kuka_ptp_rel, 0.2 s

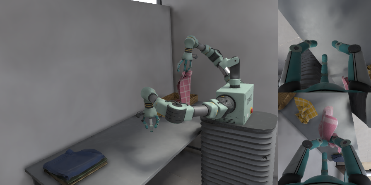R joints 139 25 -90 79 -108 136 70, 442 -116 1245, 20 7 -98, -49 87 -4, 33, tips 0 2 138, 11 9 147, -50 29 147. L joints 121 73 -108 105 -115 116 1, 424 424 950, 4 -8 -100, 99 14 3, 46, tips 0 31 147, 27 -16 147, -27 -16 147. Torso joints 252. Base. Camera -318 1409 1492, 62 -75 -24, -78 -62 -8

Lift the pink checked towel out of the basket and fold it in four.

R: PTP_REL {A1 -0.18, A2 -0.42, A3 0.33, A4 -0.16, A5 0.37, A6 -0.31, A7 -0.89}
R: GRIP(18.5)
R: SET_thumb({thumb_x 0.0, thumb_y 0.3, thumb_z 0.3})
L: GRIP(46.2)
